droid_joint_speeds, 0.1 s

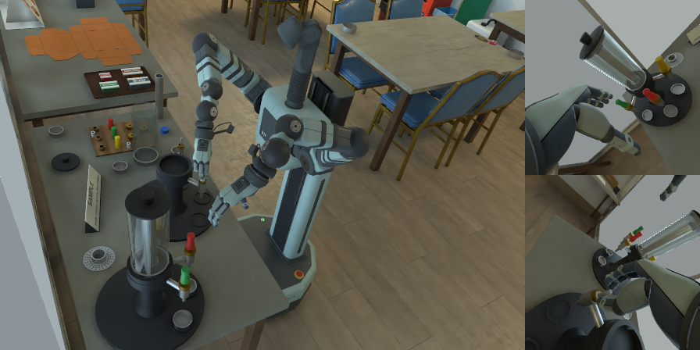R joints 132 15 71 108 35 -10 -43, 430 93 983, 1 6 -100, 49 87 6, 23, tips 12 22 104, 20 57 105, 6 57 105, -8 34 55. L joints 169 41 27 80 64 -34 -58, 502 400 1140, 0 -1 -100, -100 -6 0, 81, tips 13 10 103, 18 -89 104, 3 -89 105, -11 -90 102. Torso joints 624. Base. Camera 890 1030 1939, -45 -60 -66, -87 47 16

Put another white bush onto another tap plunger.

[0.13, 0.08, 0.05, -0.07, 0.04, -0.13, 0.06, 0.68, 0.000, 0.000, 0.000, 0.000, 0.000, 0.000, 0.000, 0.000, 0.000, 0.000, 0.000, 0.000, -0.01, -0.01, 0.00, -0.01, 0.00, 0.00, 0.00, 0.00, 0.000, 0.000, 0.000, 0.000, 0.000, 0.000, 0.000, 0.000, 0.000, 0.000, 0.000, 0.000, 0.000, 0.000, 0.000, 0.00]
